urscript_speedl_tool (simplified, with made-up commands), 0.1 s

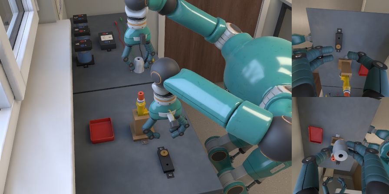R -34 532 847, 0 100 1, 89 0 46, 28, tips 0 -24 145, 12 22 146, -12 22 147. L 48 624 589, 3 100 1, -97 3 -23, 31, tips 0 25 130, 12 -23 131, -12 -24 131. Base. Camera 779, -1 63 78, 100 2 0

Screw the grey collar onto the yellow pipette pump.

right: speedl(in_tool([-0.169, -0.083, 0.013, 0.00, -0.04, -0.26]), a=5)
right: rq_move(229)
right: set_thumb([0.000, 0.000, 0.000])
right: set_index([0.000, 0.000, 0.000])
right: set_middle([0.000, 0.000, 0.000])
left: speedl(in_tool([0.116, 0.002, 0.138, -0.01, -0.05, -1.38]), a=5)
left: rq_move(192)
left: set_thumb([0.000, 0.000, 0.000])
left: set_index([0.000, 0.000, 0.000])
left: set_middle([0.000, 0.000, 0.000])
set_base([0.000, 0.000, 0.00])
